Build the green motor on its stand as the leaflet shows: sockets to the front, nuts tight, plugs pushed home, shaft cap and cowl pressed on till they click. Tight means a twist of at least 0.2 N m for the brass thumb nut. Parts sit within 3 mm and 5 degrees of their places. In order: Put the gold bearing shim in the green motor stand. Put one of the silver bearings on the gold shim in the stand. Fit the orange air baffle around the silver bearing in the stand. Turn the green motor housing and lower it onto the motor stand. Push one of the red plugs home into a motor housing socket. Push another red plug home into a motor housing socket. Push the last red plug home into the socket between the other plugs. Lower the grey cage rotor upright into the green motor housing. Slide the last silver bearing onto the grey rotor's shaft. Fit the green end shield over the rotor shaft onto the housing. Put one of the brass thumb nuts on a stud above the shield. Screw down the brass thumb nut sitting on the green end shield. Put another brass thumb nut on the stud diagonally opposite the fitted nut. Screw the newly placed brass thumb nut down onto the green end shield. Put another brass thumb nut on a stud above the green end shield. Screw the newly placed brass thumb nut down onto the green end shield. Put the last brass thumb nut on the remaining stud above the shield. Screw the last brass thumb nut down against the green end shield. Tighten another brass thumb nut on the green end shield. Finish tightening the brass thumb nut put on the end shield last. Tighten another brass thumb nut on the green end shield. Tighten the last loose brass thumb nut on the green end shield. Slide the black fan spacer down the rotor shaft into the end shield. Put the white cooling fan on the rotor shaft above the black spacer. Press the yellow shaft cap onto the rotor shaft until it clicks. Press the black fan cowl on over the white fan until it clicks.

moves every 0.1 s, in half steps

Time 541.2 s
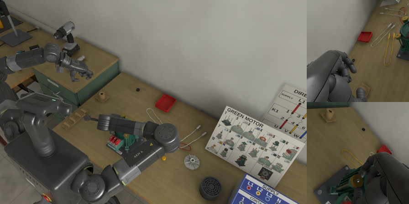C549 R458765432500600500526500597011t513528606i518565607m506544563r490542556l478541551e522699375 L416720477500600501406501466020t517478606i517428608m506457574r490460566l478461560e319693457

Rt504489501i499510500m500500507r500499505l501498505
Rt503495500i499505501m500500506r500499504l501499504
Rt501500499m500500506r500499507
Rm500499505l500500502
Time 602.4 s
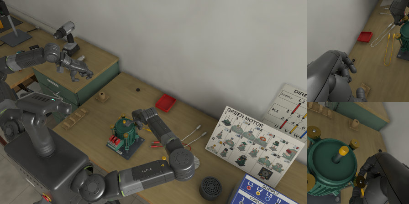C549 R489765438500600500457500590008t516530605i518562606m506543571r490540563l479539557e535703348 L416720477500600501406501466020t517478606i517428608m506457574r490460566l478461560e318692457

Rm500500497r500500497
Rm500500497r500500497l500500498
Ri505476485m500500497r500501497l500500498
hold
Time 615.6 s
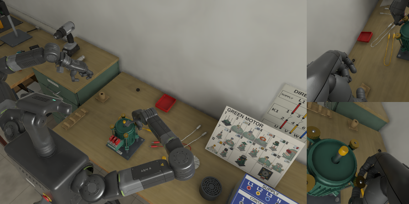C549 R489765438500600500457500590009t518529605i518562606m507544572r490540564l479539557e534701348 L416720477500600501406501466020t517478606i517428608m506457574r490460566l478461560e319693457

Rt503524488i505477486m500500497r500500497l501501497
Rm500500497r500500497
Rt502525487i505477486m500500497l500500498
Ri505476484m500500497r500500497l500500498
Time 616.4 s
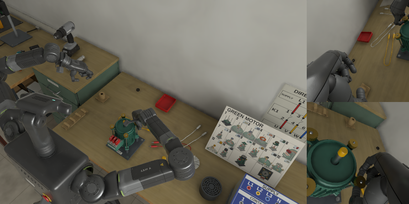C549 R489765438500600500465500594007t517530606i519562607m507544564r490541558l479541552e534700348 L416720477500600501406501466020t517478606i517428608m506457574r490460566l478461560e318693457

R503496499503532499500
R503496499502534501500t503524485m500501499r500501499l500501499
R503498499500534500500
R504498500500526500500
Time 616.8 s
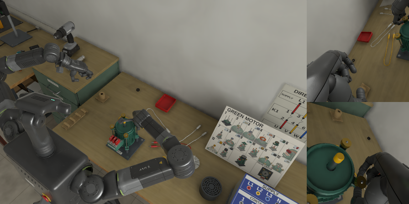C549 R489765438500600500486500599007t514531606i519562607m507545563r490542557l478542551e533697348 L415720477500600501406501466020t517478606i517428608m506457574r490460566l478461560e318692457

R504496500500514500500i504476484r500501499
R506496501
hold
hold
R506498501500516500500e496488505
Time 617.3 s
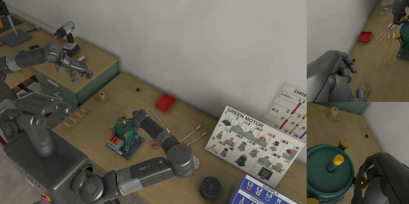C549 R489765438500600500489500599007t514531606i519562607m507545563r490542556l478542551e533697349 L415720477500600501406501466020t517478606i517428608m506457574r490460566l478461560e318692457

R506498501500528500500t508523485i504476485r500501500
R506498501500524500500
hold
hold
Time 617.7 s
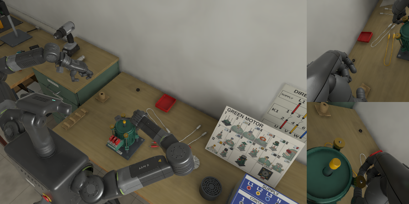C549 R489765438500600500502500600007t514531606i519562607m507545563r490543556l478542551e532695350 L416720477500600501406501466020t517478606i517428608m506457574r490460566l478461560e319693457

hold
R503498499500512500500
R503498499502522501500
R502498501502518501500
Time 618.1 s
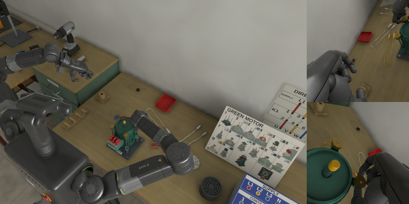C549 R489765438500600501509499600007t514531606i519562607m507545563r490543556l478542551e532695351 L416720477500600501406501466020t517478606i517428608m506457574r490460566l478461560e319693457

R502498501500508500500
Rt509524484
hold
Rt508519489i503481490
Rt503507497i501493497
Rt500499500i500499500
Rt500499500i500501500
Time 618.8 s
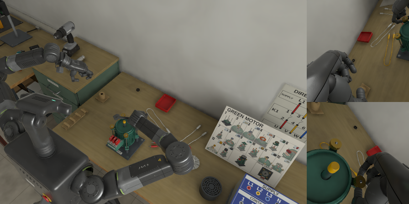C549 R490765438500600501512499599009t513530607i519564608m507545563r490543556l478542551e532695351 L416720477500600501406501466020t517478606i517428608m506457574r490460566l478461560e319693457

Rt500498499
Rt501498499i500501499
Rt500494500i499505499m500500502r500499501l500499501
Rt502492500i498509499m500499506r500500503
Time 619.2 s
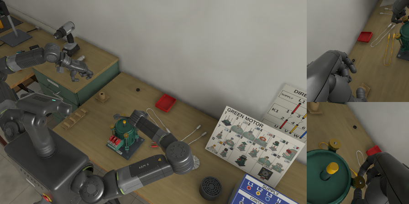C549 R490765438500600501513499599013t513527607i518566608m507545563r490543556l478542551e532695351 L416720477500600501406501466020t517478606i517428608m506457574r490460566l478461560e319693457

R499498497t504492500i499507500r500499504l501498505
Rt503498499i499503500m500500506r500497505l501499504
Rt502501500m500500506r500498506
Rl501499503
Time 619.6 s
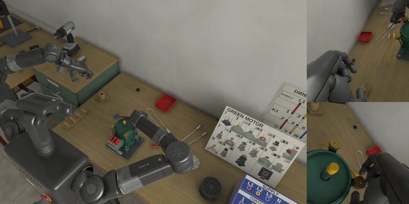C549 R490765438500600501513499599022t516521606i517572607m507544571r490540562l479540556e532695352 L416720477500600501406501466020t517478606i517428608m506457574r490460566l478461560e319693457

Ri500499500r500501503
Rr500500502l500499503
hold
R501494498
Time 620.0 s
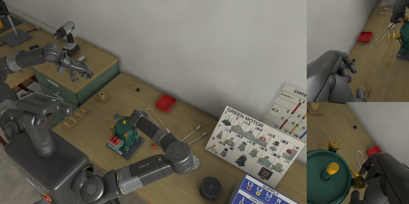C549 R490765438500600501513499599020t516522607i517571607m507544574r490540566l479539559e532695351 L416720477500600501406501466020t517478606i517428608m506457574r490460566l478461560e319693457

R501472498
R502446496
R505424489
R513412482500498500500e496462461
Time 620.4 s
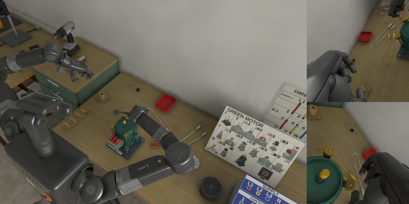C549 R490753437500600501513499599020t516522607i517571607m507544574r490540566l479539559e532691349 L416720477500600501406501466020t517478606i517428608m506457574r490460566l478461560e319693457

R527412464500494500500e499468438
R541420448500492500500
R550430437500492500500
R555436433498494499500
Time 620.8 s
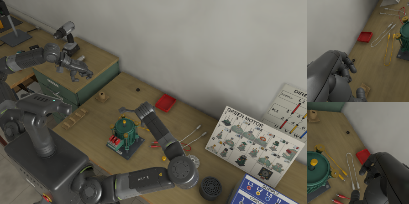C549 R499737427500600501508499600020t516522607i517571607m507544574r490540566l479539559e532688333 L416720477500600501406501466020t517478606i517428608m506457574r490460566l478461560e319693457

R557440432497494501500
R557444433499494502500
R557446433500492500500e496520426
R554446434498492499500e494516431
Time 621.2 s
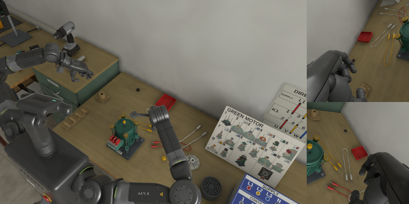C549 R511726413500600501503499600020t516522607i517571607m507544574r490540566l479539559e533692316 L416720477500600501406501466020t517478606i517428608m506457574r490460566l478461560e319693457

R548454443
R538464456498496499500
R520480476
R506492492
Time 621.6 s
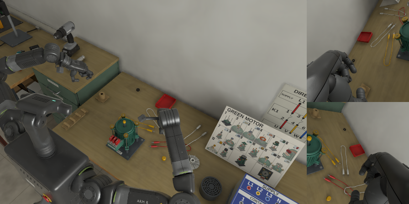C549 R518720405500600500500500600020t516522607i517571607m507544574r490540566l479539559e532695308 L416720476500600501406501466020t517478606i517428608m506457574r490460566l478461560e319693457

R500498500
hold
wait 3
R499500502
hold
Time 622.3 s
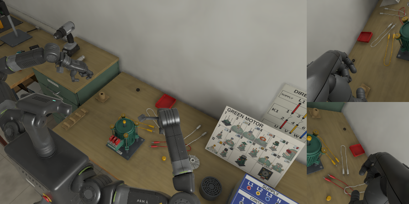C549 R518720405501600500500500600020t516522607i517571607m507544574r490540566l479539559e532695308 L416720477500600501406501466020t517478606i517428608m506457574r490460566l478461560e319693457

R500498500
hold
hold
B503500495
B510501482
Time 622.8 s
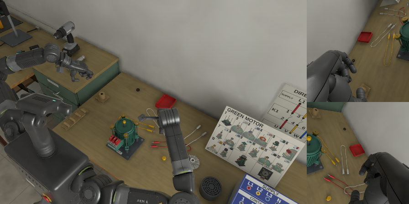C549 R518720405501600500501500600020t516522607i517571607m507544574r490540566l479539559e532695308 L416719477500600501406501466020t517478606i517428608m506457574r490460566l478461560e319693457

B521503464
B530504449
R506504511499500502500 B536504440
R504502506 B537503438
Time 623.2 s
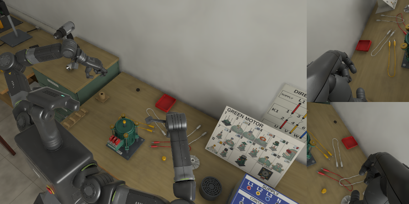C549 R529720400500600500514500599020t516522607i517571607m507544574r490540566l479539559e530695302 L438720484501600501402501479020t517478606i517428608m506457574r490460566l478461560e339693478

B533503443
B525502456
B515502474
hold
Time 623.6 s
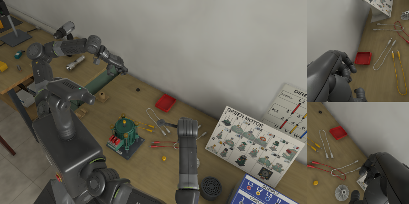C549 R540720393500600500527500596020t516522607i517571607m507544574r490540566l479539559e527695295 L461720489500600500400500492020t517478606i517428608m506457574r490460566l478461560e361693495

hold
hold
hold
hold
